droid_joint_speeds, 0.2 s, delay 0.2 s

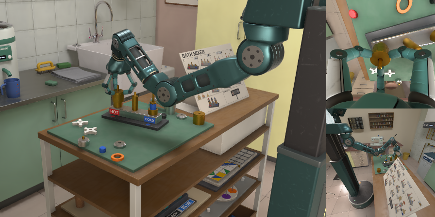R joints -8 53 78 -21 -95 -154, 658 40 110, 4 1 -100, -89 45 -3, 40, tips 0 -29 137, 25 14 136, -24 14 135. Torso joints 612. Base. Camera -417 900 568, 65 -68 -35, -71 -70 4

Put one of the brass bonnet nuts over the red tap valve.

[-0.01, 0.04, 0.04, -0.01, -0.07, -0.02, 0.83, 0.000, 0.000, 0.000, 0.000, 0.000, 0.000, 0.000, 0.000, 0.000, 0.000, 0.000, 0.000, 0.00]
